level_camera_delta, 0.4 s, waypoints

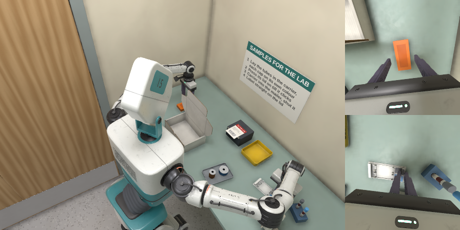R 521 1178 582, 0 100 1, 62 1 -79, 13. L 96 1128 1267, 0 100 0, -51 0 86, 84. Base. Camera 1196, 0 71 70, 100 0 0

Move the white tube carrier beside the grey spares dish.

R499491500500500500487 L500500500 B500500500
